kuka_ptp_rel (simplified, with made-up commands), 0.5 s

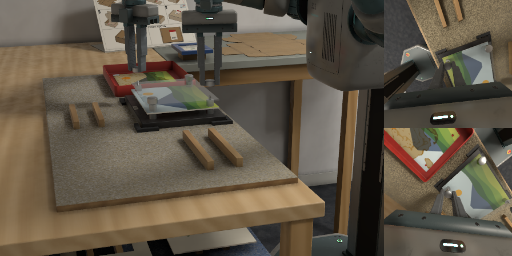R joints 101 25 -87 91 -80 97 -152, 628 -95 116, 0 0 -100, -63 78 0, 24. L joints 130 27 -120 120 118 -67 155, 483 109 116, -1 0 -100, 98 -21 -1, 24. Torso joints 580. Base. Camera 882 1459 452, -24 -92 -31, -97 26 -1

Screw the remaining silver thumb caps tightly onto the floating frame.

R: PTP_REL {A1 -1.83, A2 0.23, A3 -0.67, A4 1.02, A5 -1.67, A6 -1.48, A7 0.51}
R: GRIP(17.8)
L: PTP_REL {A1 -1.62, A2 -0.41, A3 -1.26, A4 1.44, A5 -3.38, A6 2.31, A7 2.19}
L: GRIP(17.9)
